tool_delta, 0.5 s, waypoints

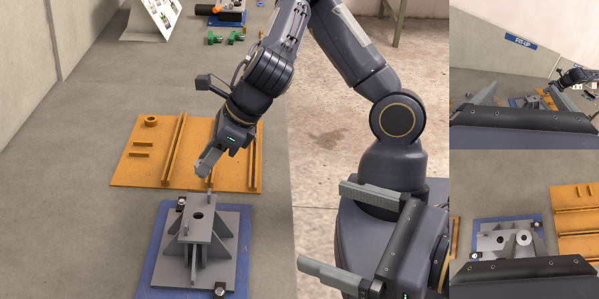R -30 576 853, -50 87 4, 7 -1 100, 33. L 130 414 484, -84 7 54, 50 -26 82, 110. Base. Camera 736, 1 54 84, 100 -2 0

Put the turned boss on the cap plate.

R486426524501500500467 L500499500500500500500 B500500500
